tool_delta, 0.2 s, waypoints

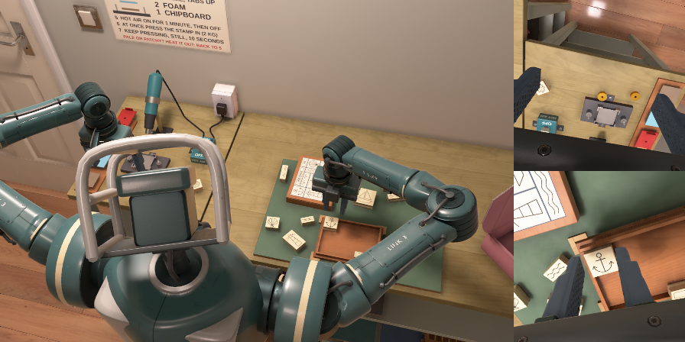R 132 1100 795, 0 100 0, 93 0 -36, 32. L -392 945 831, 0 100 0, -96 0 27, 110. Base. Camera 1183, -5 77 64, 100 6 0

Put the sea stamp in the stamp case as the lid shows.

R607511503500500563493 L500500500 B500500500
